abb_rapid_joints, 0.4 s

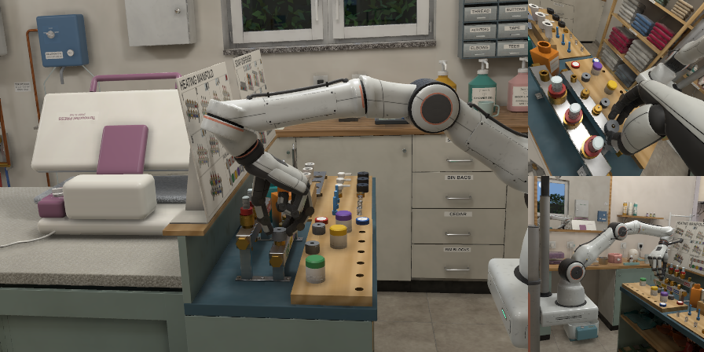R joints -11 47 50 -79 151 102, 663 37 975, 11 -9 -99, -89 -45 -6, 25, tips 21 44 176, 34 90 178, 9 91 177, -14 60 80, -31 59 72. Torso joints 442. Base. Camera 450 1349 1435, 17 -95 -25, -98 -17 -5
MoveAbsJ [-11.5,46.6,49.8,-78.8,151.5,102.1], vmax, fine, tool0;
g_MoveTo 24.8;
Set_thumb [20.9,44.3,176.1];
Set_index [33.9,90.1,177.7];
Set_middle [8.6,90.8,177.4];
Set_ring [-14.4,60.5,79.9];
Set_little [-31.0,59.3,72.3];
Set_torso [441.6];
Set_base [0.0,0.0,0.0];

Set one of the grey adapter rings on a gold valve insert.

MoveAbsJ [-12.7,43.5,55.3,-74.5,141.8,103.0], vmax, fine, tool0;
g_MoveTo 27.2;
Set_thumb [20.9,43.2,176.1];
Set_index [33.7,91.2,177.7];
Set_middle [8.6,91.8,177.4];
Set_ring [-14.2,59.7,79.6];
Set_little [-30.4,59.3,72.2];
